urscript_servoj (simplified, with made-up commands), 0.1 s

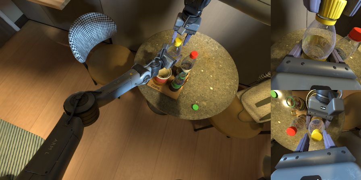R joints 112 27 -122 64 -79 26 154, 619 -298 1066, 1 -1 -100, 50 86 0, 48. L joints 65 -12 -97 48 2 -8 -105, 629 -305 957, 55 -78 -31, -82 -58 0, 77. Torso joints 435. Base. Camera 215 -9 1542, 36 -6 -93, -17 -99 0
right: servoj([1.9514, 0.4754, -2.1364, 1.1122, -1.3725, 0.4592, 2.6851])
right: rq_move(125)
left: servoj([1.1340, -0.2015, -1.6923, 0.8298, 0.0307, -0.1421, -1.8348])
left: rq_move(47)
set_torso([0.435])
set_base([0.000, 0.000, 0.0000])

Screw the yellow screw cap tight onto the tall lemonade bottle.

right: servoj([1.9566, 0.4627, -2.1547, 1.1005, -1.3694, 0.4826, 2.5774])
left: servoj([1.1334, -0.2021, -1.6924, 0.8306, 0.0307, -0.1426, -1.8347])
left: rq_move(51)
set_base([0.000, 0.000, -0.0002])
